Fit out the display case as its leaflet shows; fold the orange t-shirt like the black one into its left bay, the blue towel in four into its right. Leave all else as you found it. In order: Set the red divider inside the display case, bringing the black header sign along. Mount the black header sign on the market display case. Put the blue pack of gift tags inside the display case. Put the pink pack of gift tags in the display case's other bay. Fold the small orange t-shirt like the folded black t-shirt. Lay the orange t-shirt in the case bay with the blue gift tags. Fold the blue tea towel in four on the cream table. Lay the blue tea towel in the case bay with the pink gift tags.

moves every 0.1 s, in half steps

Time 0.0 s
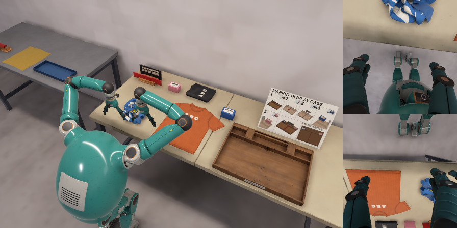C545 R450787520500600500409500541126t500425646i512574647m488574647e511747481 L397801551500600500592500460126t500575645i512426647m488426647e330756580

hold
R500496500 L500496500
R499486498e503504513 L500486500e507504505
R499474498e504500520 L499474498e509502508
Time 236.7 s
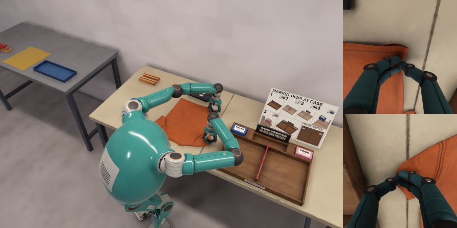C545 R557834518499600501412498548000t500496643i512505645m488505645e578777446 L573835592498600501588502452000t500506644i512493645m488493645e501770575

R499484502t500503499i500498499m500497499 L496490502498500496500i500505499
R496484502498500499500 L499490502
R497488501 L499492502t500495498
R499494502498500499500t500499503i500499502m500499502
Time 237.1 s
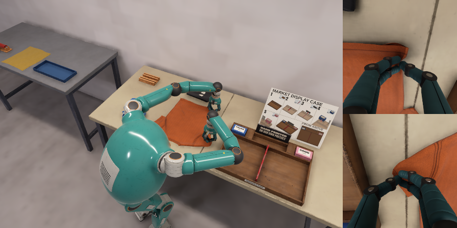C545 R556831518499600500412499548000t500496643i512505645m488504645e578776447 L572833593500600500588500452000t500507644i512494646m488494645e499769577

Lm500504499
Rt500497502i500502501m500502501 L500500500i500505498
Rt500503499i500497499m500497499
Rt500507497i500495498m500494498 Lt500494498
R500500500t500508496i500494497m500493497
R502498501t500498499i500503499m500503499
R503496502502500501500t500483501i500517501m500517501 Lm500505498
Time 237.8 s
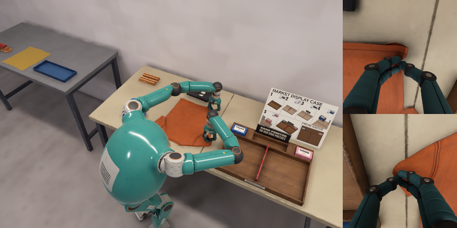C545 R557831519500600500412500548000t500496644i512505645m488504646e578775448 L572833593500600500588500452000t500506644i512494646m488494646e499768578

R503496502t500477501i500520501m500519500
R503498502501500503500t500477501i500522501m500522501 Lt500494497
R503500502
R503500502m500509500
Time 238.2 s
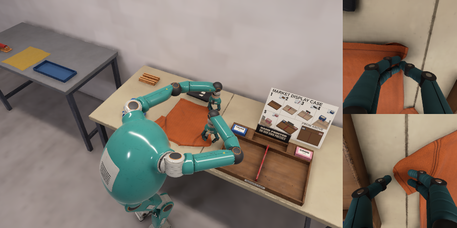C545 R557830519498600501412498548034t500473646i512525647m488524647e578775448 L572833593500600500588500452000t500506644i512494646m488494646e499768578

R503500502502500501500i500503500
R503498502
R503500502
R503500502501500503500
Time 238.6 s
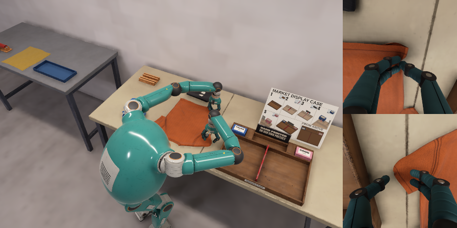C545 R558830520498600502412497548043t500469645i512530647m488530647e578775447 L572833593500600500588500452000t500506644i512494646m488494646e499768578

R505502503
R505504503
R503508502502500501500
R503510502
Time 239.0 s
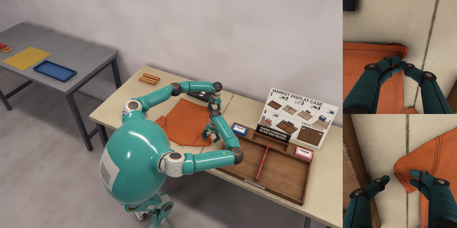C545 R559831520496600502412496548044t500469645i512530647m488530647e578776447 L572833593500600500588500452000t500506644i512494646m488494646e499768578

R503510499501500503500
R500510500
R500512500
R500514500
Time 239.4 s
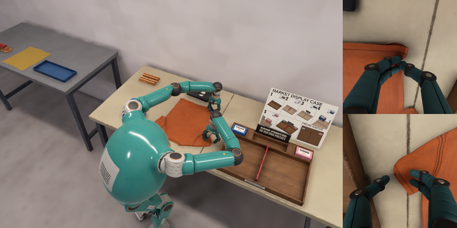C545 R559833520495600502412494548044t500469645i512530647m488530647e578778447 L572833593500600500588500452000t500506644i512494646m488494646e499768578

R500514500
R500516500
R500518500
R500516500
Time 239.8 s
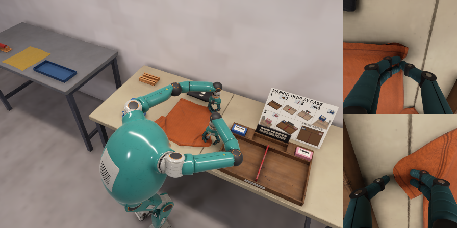C545 R559836520495600502412494548044t500469645i512530647m488530647e578779447 L572833593500600500588500452000t500506644i512494646m488494646e499768578

hold
R500506500
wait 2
R499504502i500499500
R496504502502500501500t500504500i500497500m500497500
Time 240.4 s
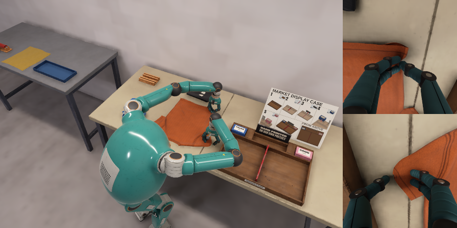C545 R559837520495600502412495548043t500469645i512530647m488530647e578780447 L572833593500600500588500452000t500506644i512494646m488494646e499768578

R496504502t500507499i500494499m500494499
R496504502501500503500i500496499m500495499
R496504502t500508499i500494499m500494499
R496502502501500503500t500504500i500496500
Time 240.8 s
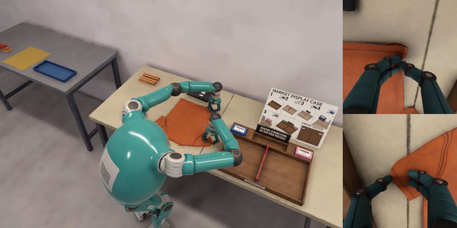C545 R558837521495600503412494548032t500475644i512525646m488525646e577780447 L572833593500600500588500452000t500506644i512494646m488494646e499768578

R494502501502500504500t500507499i500494499m500495499
R494502501t500506499i500495499m500495499
R496502502i500495499m500495499
R496502502501500503500t500504499i500496500m500495500
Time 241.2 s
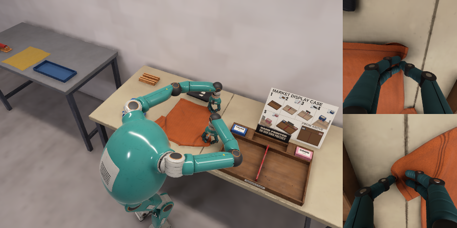C545 R557837521493600504412492548020t500482643i512519645m488519645e577781447 L572833593500600500588500452000t500506644i512494646m488494646e499768578

R496502502t500504499i500496500
R496500502502500501500m500497500
R496500502502500501500t500503500i500497500m500497500
R496500502502500504500t500503500i500497500m500497500
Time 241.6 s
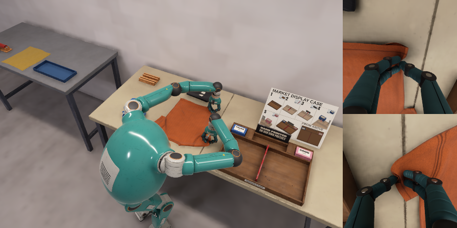C545 R557837522492600505413491548012t500486643i512515645m488515645e577781447 L572833593500600500588500452000t500506644i512494646m488494646e499768578

Rt500503500m500497500
R496500502502500504500t500503500i500497500m500497500
R492500505506500509500t500503500i500497500m500497500
R492502505508500514500t500503500i500497500m500497500
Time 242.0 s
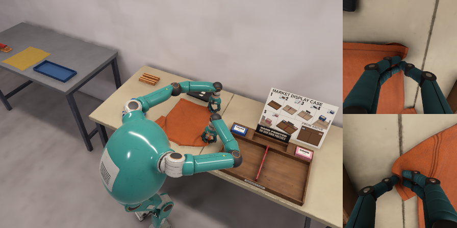C545 R555837523488599507413486547006t500489643i512512645m488512645e577782446 L572833593500600500588500452000t500506644i512494646m488494646e499768578

R495502504i500497499m500497499
R497500501t500503499i500497499m500497499
Ri500497499m500497499
Rm500498500
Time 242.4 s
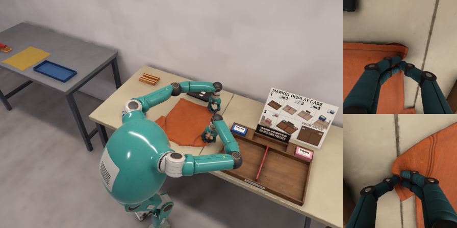C545 R554837523483598509414481547001t500491642i512510645m488509644e577783445 L572833593500600500588500452000t500506644i512494646m488494646e499768578

Rt500502500
hold
Ri500497500m500498500
Rt500503499
Ri500496499
R499490502m500497499
R496480502t500504499i500496499
R496476502e502480504
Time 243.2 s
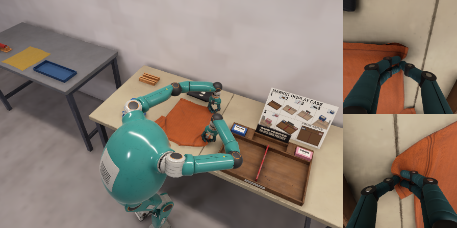C545 R554835523484598509414481547000t500492643i512509645m488508645e578782446 L572833593500600500588500452000t500506644i512494646m488494646e499768578

R496476502498500499500
R495478504499500497500i500495498m500497499
R492478505499500497500
R491480504
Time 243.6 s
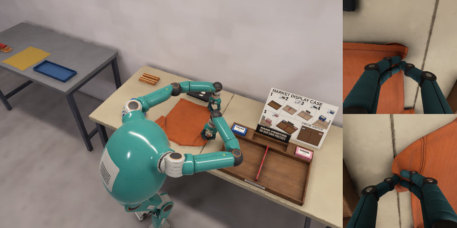C545 R553830524485599508414483547000t500492644i512509646m488507645e578778447 L572833593500600500588500452000t500506644i512494646m488494646e499768578

R490478505498500496500
R488480507
R487482509
R491488506498500499500
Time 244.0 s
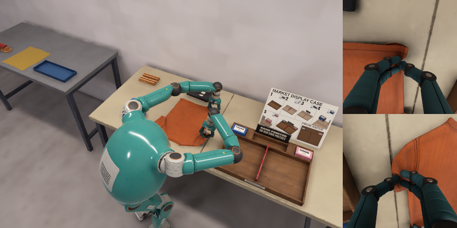C545 R551826525487599507413485547000t500492644i512509646m488507645e577776450 L572833593500600500588500452000t500506644i512494646m488494646e499768578

hold
hold
hold
hold
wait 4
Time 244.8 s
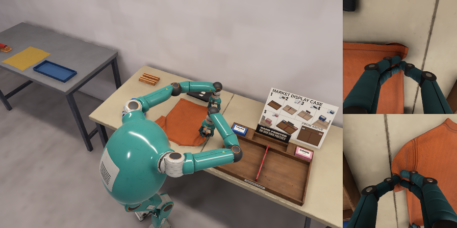C545 R550826525487599507413486548000t500492644i512509646m488507645e577776451 L572833593500600500588500452000t500506644i512494646m488494646e499768578

R491484504499500497500 L495492504498500496500
R482470510497500493500 L490484505497500493500
R474464514495500492500 L486480508497500493500
R474468514495500492500 L486482508496500495500
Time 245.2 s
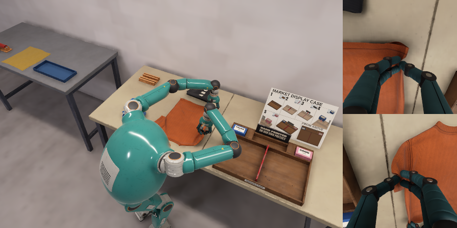C545 R546820527492600505413491548000t500492644i512509645m488507645e576772455 L570830594504600498588496452000t500506644i512494646m488494646e495766583

R474470514495500492500 L487484509494500494500
R474474514495500492500 L487488509494498494500
R471478515495500492500 L485490509497498493500
R469482516495500492500 L483492508497500493500
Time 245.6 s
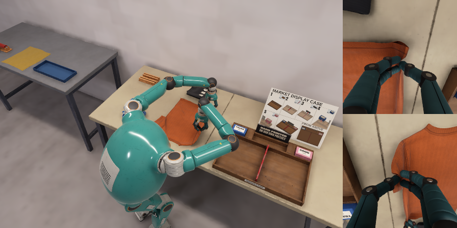C545 R541814530498600501412497548000t500492644i512509645m488507645e573768463 L567827595509600496588490453000t500506644i512494646m488494646e489764589

R468484517495500492500 L483494508495500492500
R467484519495500492500 L482496510494500494500
R464484520495500492500 L481494511494500494500
R463488521495500492500 L482494510495500492500
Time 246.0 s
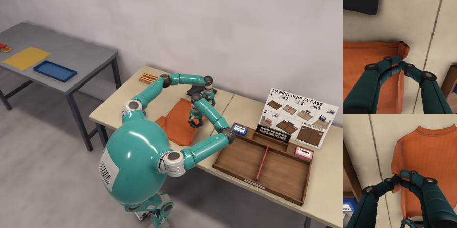C545 R533811534504600498412504548000t500492644i512508645m488507645e569764472 L563826597514599492587484453000t500506644i512494646m488494646e482763594

R463492521496500491500e470474543 L483496508495500492500
R464494520495500490500e470468540 L485498509495500492500
R467496519495500492500t500505498e469466537 L485500509495500492500
R468504517495500492500e470478536 L485504509495500492500
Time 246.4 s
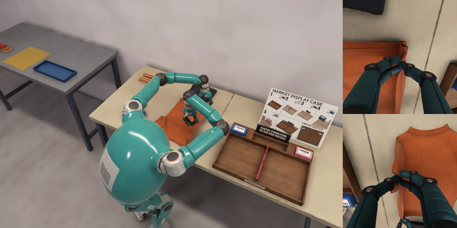C545 R526810539510599494413512548000t500492644i512508645m488507645e562758480 L560826599520597489586477454000t500506644i512494646m488494646e475764599

R468506517496500491500e467484536 L487500509495500492500
R468514517495500492500 L486506508495500492500
R468516520495500492500 L487506506496500491500
R468524517495500492500 L487510506495500492500
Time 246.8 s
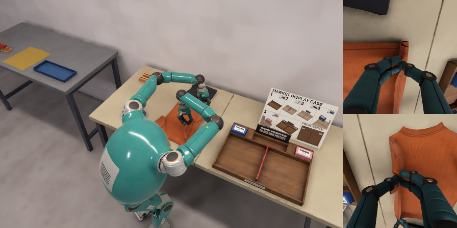C545 R519813542517598491414519547000t500492644i512508645m488507645e555757488 L557827601526596486584471455000t500506644i512494646m488494646e469764602

R468526517496500491500 L488510507494500491500
R471526515496500491500 L491510506494500491500
R482518510
hold
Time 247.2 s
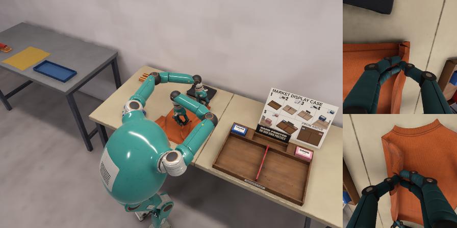C545 R514818545521597488415524547000t500492644i512508645m488507645e548758495 L555828602530594483583465456000t500506644i512494646m488494646e464766604

L500500500
hold
hold
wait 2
L499502502
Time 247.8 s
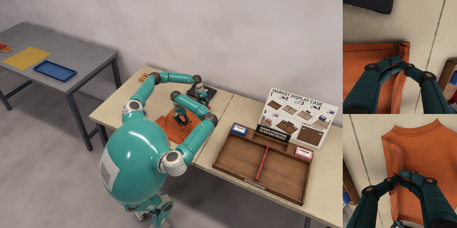C545 R514818545521597489415524547000t500492644i512508645m488507645e548758495 L555828602530594483583466456000t500506644i512494646m488494646e464766604

hold
hold
hold
R491506506498500499500 L496500502499500497500
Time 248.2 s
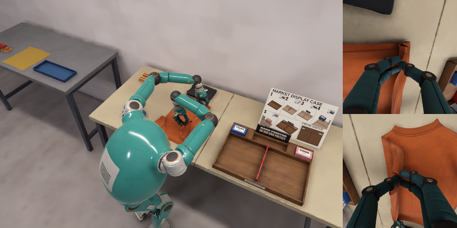C545 R514818545521597489415524547000t500492644i512508645m488507645e548758495 L555828602530594483583465456000t500506644i512494646m488494646e464766604

R482514510498500496500 L490502505499500494500
R478518512497500493500 L487504506497502493500
R480518513497500493500 L487504506
R481518511496498495500 L490504505498500496500
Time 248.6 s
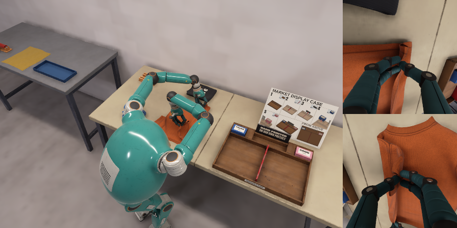C545 R510821547525596486416528546000t500492644i512508645m488507645e543760499 L553829603534592482581462455000t500506644i512494646m488494646e460767606

R482520510496498495500 L490506505496500495500
R482520510499500494500 L488508507496500495500
R482520510499500494500 L490506508499500494500
R482522510498500496500 L490508505498500496500
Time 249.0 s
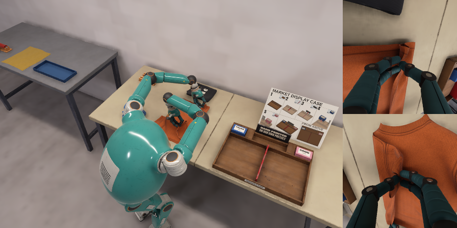C545 R506826550529594484417533545000t500492644i512508645m488507645e537762502 L550831604537591480579458456000t500506644i512494646m488494646e456768607

R482522510496500495500 L490508505498500496500
R483522508497500493500 L490510505498500496500
R483522508499500494500 L490510505498500496500
R485524509498500496500 L491512506498500496500
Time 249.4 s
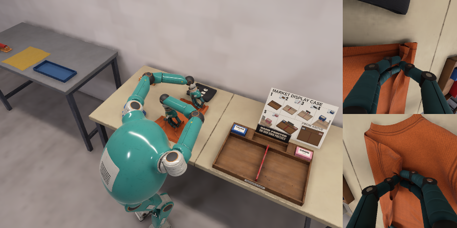C545 R502831552532593482419537545000t500492644i512508645m488507645e530765506 L548833606540589479578455457000t500506644i512494646m488494646e453769608

R487522509498500496500 L491512506498500496500e489500502
R492514505
Ri500496499
hold
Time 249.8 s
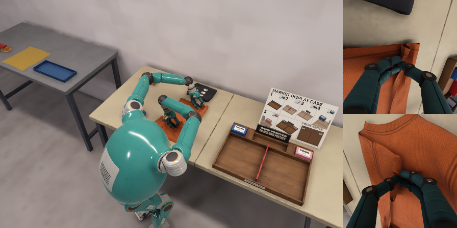C545 R501833553534592481419539544000t500492644i512508645m488507645e527767507 L547834606541588478577453457000t500506644i512494646m488494646e451769608

hold
Rm500497499
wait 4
R500500500498500499500
hold
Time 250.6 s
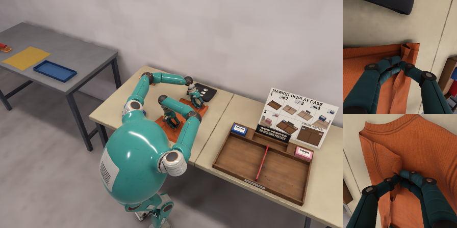C545 R501833553534592481419539544000t500492644i512508646m488507645e527767507 L547834606541588478578453457000t500506644i512494646m488494646e451769608

hold
hold
hold
R497498501502500504500t500504498 L497498501502500504500t500495498m500504499
R493498503505500508500t500498500i500502500m500504501 L496496502505500508500t500502499i500498499m500497499
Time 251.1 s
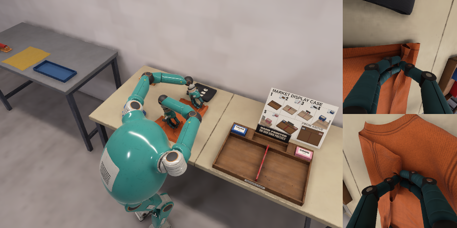C545 R500833553532593482418537544000t500492644i512508646m488507645e527767507 L547834606539589479578455457000t500506644i512494646m488494646e451769608

R495498504505500510500t500488502i500511501m500512502 L496496502505500510500t500513501i500488500m500488501
R495498504507500512500t500484502i500515501m500516502 L493498503507500512500t500518502i500483501m500483501
R493498503506500509500t500486501i500513501m500513501 L495496504507500512500i500485501m500485501
R493498503506500509500m500508500 L493496503505500510500t500509500
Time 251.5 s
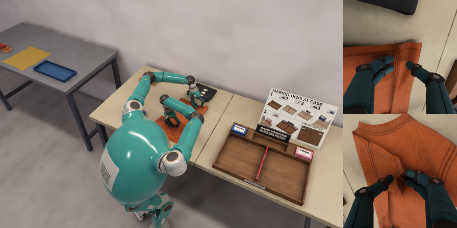C545 R499833554526596486416529546028t500477645i512522647m488521647e530767506 L546833607532593483582464455027t500523646i512478647m488478647e454767608

R493498503505500510500 L495496504505500510500
R495498504505500510500e517498492 L495498504507500512500
R493498503505500510500 L496498502507500512500
R496498502505500510500 L494498501505500510500
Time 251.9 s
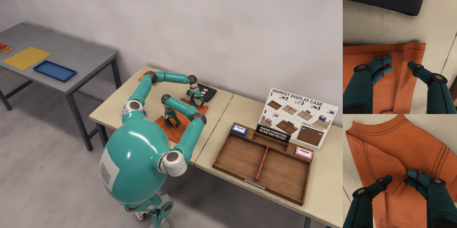C545 R497832554518598490414521547031t500475645i512523647m488524646e534767504 L544833608524596487584473454032t500525645i512476647m488476647e457766607

R493498503505500510500 L493496503505500510500
R493498503506500509500 L495496504505500510500
hold
L500500500
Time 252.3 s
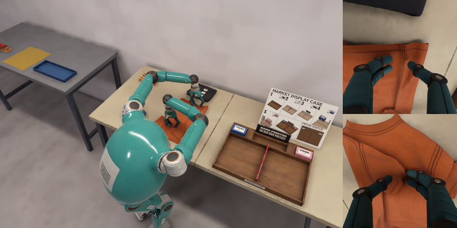C545 R496832555513599493413515548031t500475645i512524647m488524646e536768503 L543832608519598489586478453032t500525645i512476647m488476647e459765606

L498500499502500501500
hold
L500500500
R500498500499500502500t500496500i500505500m500504500 L499498502t500504500i500496500m500496500
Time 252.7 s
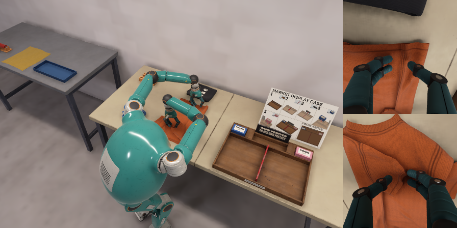C545 R496832555513599493413515548031t500475645i512524647m488524646e536768503 L543832608518598490586479453032t500525645i512476647m488476647e459764606

R496482502501500506500t500494500i500506500m500506500 L495480504503500507500
R492464505504500509500 L490462508507500512500
R483462508505500510500 L484462511509502515500
R474472512507500512500 L473472513508500517500
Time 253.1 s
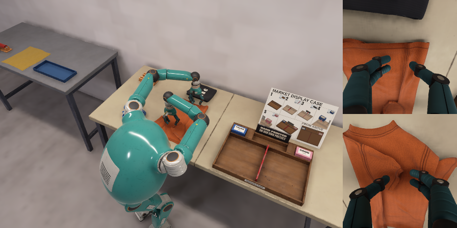C545 R493825556506600496412507548043t500469645i512529647m488529647e537766502 L540825610509599495587489452040t500529645i512472647m488472647e461761605

R463482517507500512500 L462482519508500517500
R458488518507500512500 L458488521509500515500
R471494512 L473494513506500509500
R488498504501500503500 L491498504502500504500
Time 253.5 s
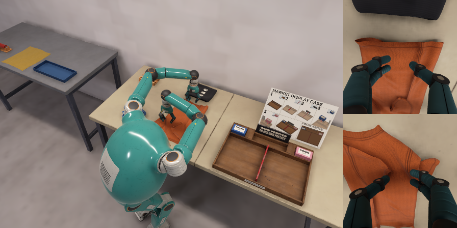C545 R486823559500600500412500548043t500469645i512529647m488530647e535767504 L533823613501600500588499452040t500529645i512472647m488472647e459758605

L499500502
hold
hold
B498505500
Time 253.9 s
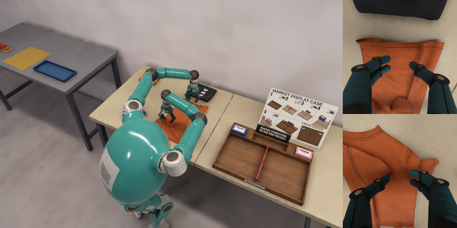C545 R486823559500600500412500548043t500469645i512529647m488530647e535767504 L533823613500600500588500452040t500529645i512472647m488472647e459758605

B494512500
B490520501
B486526501
B484530500
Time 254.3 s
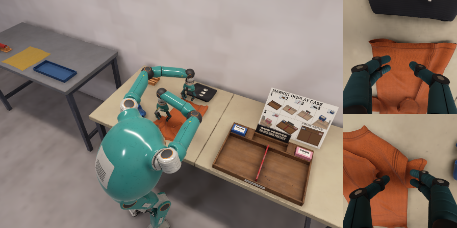C545 R479823563500600500412500548043t500469645i512529647m488530647e527767508 L525823618500600500588500452040t500529645i512472647m488472647e452758610

B484531500
B486529500
B488524500
B491517500
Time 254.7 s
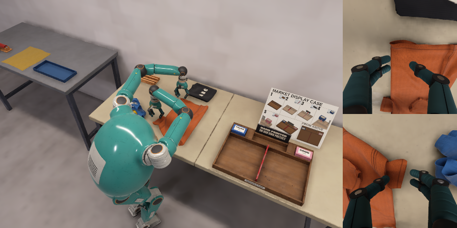C545 R465823571500600499412500548043t500469645i512529647m488530647e515767515 L512823626500600499588499452040t500529645i512472647m488472647e439758617

B495509500
hold
hold
hold
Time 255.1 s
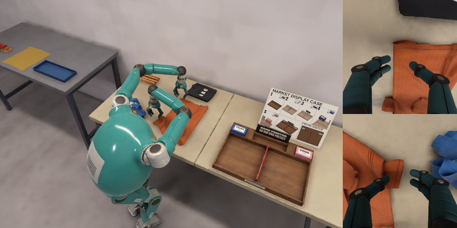C545 R465823572500600500412500548043t500469645i512529647m488530647e513767516 L511823626500600500588500452040t500529645i512472647m488472647e437758618

hold
hold
hold
hold
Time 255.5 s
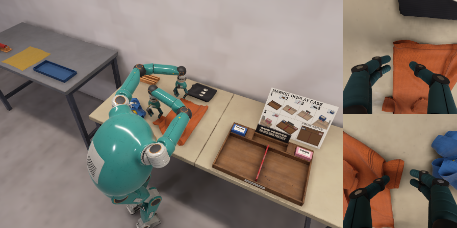C545 R464823572500600500412500548043t500469645i512529647m488530647e513767516 L511823626500600500588500452040t500529645i512472647m488472647e437758618

R503522499499500497500 L497522505498500499500i500501500
R504544500 L492544512498500496500t500497499i500503499m500503499
R505546503498500496500 L492548512t500501500i500501500m500501500
R503538502498500496500 L496538507499500497500t500500501
